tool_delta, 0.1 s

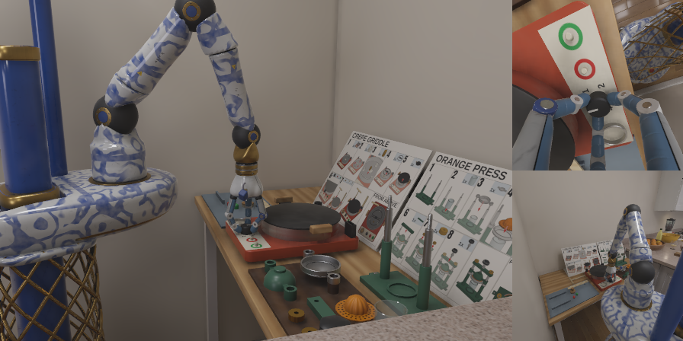R -25 408 1116, 0 100 0, -83 0 56, 27, tips 0 -20 145, 19 12 145, -18 11 145. Base. Camera 462, 0 22 98, 100 0 0

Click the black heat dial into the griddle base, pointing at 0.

R500500499499500500485t500517492i478487488m522487487 B500500500
